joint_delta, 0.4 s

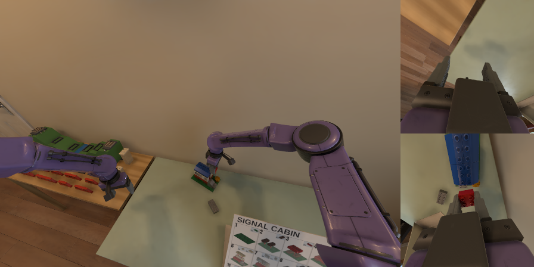R joints 109 21 46 84 -46 -68 13, 548 -130 153, -1 -1 -100, 82 -57 0, 30. L joints 134 22 2 106 -25 -36 29, 475 325 142, 0 0 -100, 9 -100 0, 73. Torso joints 825. Base. Camera 134 -9 769, 75 -8 -65, -11 -99 0

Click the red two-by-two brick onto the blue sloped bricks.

R414361526273575452503470 L501500500501500500500500 B500500500
